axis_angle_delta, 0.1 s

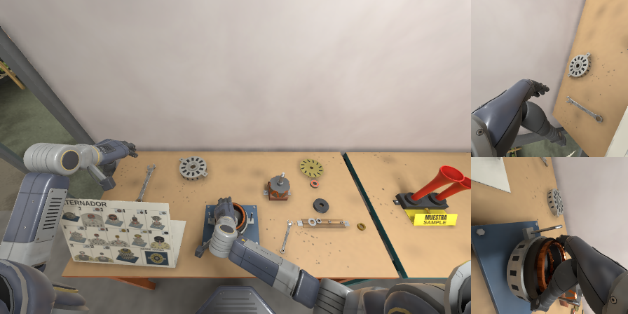R 403 19 77, 22 -40 -89, 87 49 0, 96, tips 17 -22 118, 19 116 116, 2 115 119, -14 110 119, -28 110 97. L 492 390 311, 20 36 -91, -87 50 0, 96, tips 15 12 123, 21 -106 124, 4 -106 125, -13 -107 122, -28 -104 102. Base. Head 0 50. Camera 106 2 813, 64 0 -76, 0 -100 0

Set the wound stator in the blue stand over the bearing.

right position: -0.2 -0.4 -1.2; rotation: -0.62 0.75 0.21 1.1; thumb: 0.0 1.9 0.7; index: 0.1 -0.9 0.4; middle: 0.1 -0.5 0.1; ring: 0.1 -0.3 0.1; little: 0.0 0.0 0.0
left position: 0.1 0.0 0.0; rotation: 0.75 0.67 0.02 0.1; middle: 0.0 0.0 0.0
base: 0.0 0.0 0.0
